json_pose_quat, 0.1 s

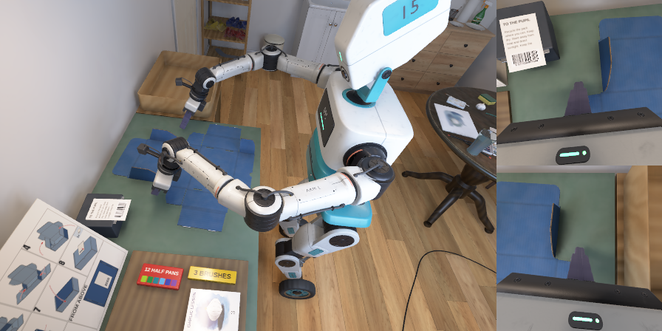R 668 -176 49, 38 4 -92, -8 -99 -8, 0. L 676 185 48, 38 -6 -92, 3 -100 8, 0. Base. Camera 398 709 826, -3 -67 -74, -99 -8 11
{"right": {"position": [0.668, -0.176, 0.049], "rotation": [0.030, -0.980, 0.047, -0.193], "gripper": 0.000}, "left": {"position": [0.676, 0.185, 0.048], "rotation": [0.035, 0.981, 0.024, 0.191], "gripper": 0.000}, "base": [0.000, 0.000, 0.000]}

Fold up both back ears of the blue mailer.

{"right": {"position": [0.631, -0.197, 0.037], "rotation": [0.009, -0.989, 0.043, -0.138]}, "left": {"position": [0.640, 0.208, 0.037], "rotation": [0.014, 0.990, 0.017, 0.140]}}
